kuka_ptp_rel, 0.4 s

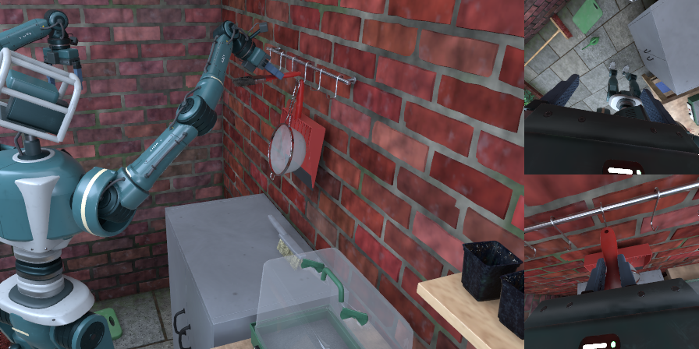R joints 142 32 -113 46 74 -89 -136, 584 -458 1537, 57 -57 -60, -70 -71 1, 23. L joints 165 26 -138 72 -31 110 -152, 386 229 1460, 0 0 -100, 0 -100 0, 110. Torso joints 501. Camera -785 -998 1844, 84 36 -41, 40 -91 3

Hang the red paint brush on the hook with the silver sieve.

R: PTP_REL {A1 -0.18, A2 1.57, A3 -0.04, A4 3.06, A5 -0.49, A6 0.11, A7 1.77}
R: GRIP(0.4)
